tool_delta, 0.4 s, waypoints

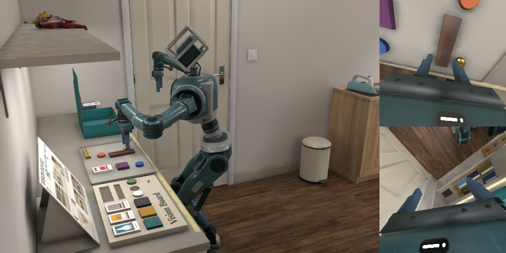R -209 563 2418, 0 100 0, -7 0 -100, 110. L -340 707 1790, 0 100 -1, -41 1 91, 50. Base. Camera 767, -1 33 95, 100 2 0

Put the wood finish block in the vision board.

R500500500 L500502536499499499500 B500500500
